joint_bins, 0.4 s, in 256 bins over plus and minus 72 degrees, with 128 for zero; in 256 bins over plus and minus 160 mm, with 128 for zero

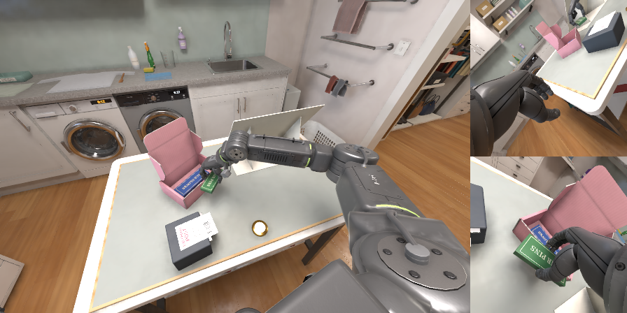R joints 62 53 -71 107 65 -55 14, 529 -158 921, 0 0 -100, 77 64 0, 39, tips 12 12 104, 20 64 105, 5 64 105, -9 35 47, -18 35 43. L joints 86 115 -107 132 108 -26 -38, 347 352 951, 21 -15 -97, -79 55 -26, 28, tips 12 -19 105, 18 -60 105, 3 -60 105, -10 -60 103, -23 -62 91. Torso joints 726. Base. Head -28 42. Camera 126 -39 1403, 66 -35 -67, -47 -88 0

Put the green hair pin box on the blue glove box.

134 106 125 102 119 125 141 79 128 128 128 128 128 128 128 128 128 128 128 128 128 128 128 128 128 128 128 128 128 128 87 128 128 128 128 128 128 128 128 128 128 128 128 128 128 128 127 128 128 128 128 128
